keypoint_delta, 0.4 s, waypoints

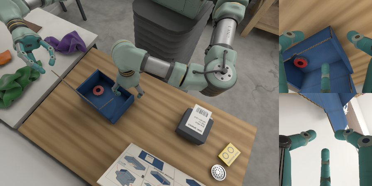R -348 454 321, 56 32 -77, 58 -81 8, 40, tips 0 -28 146, 24 14 146, -24 14 146. L -51 618 309, 0 100 0, 78 0 -62, 86, tips 0 51 147, 44 -25 146, -44 -26 146. Base. Camera 731, -1 90 43, 100 1 0

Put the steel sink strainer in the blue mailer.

R501500500502496500497504499t500500500i500500500m500500500 L635496384471501471531500533t500500500i500500500m500500500 B500500500
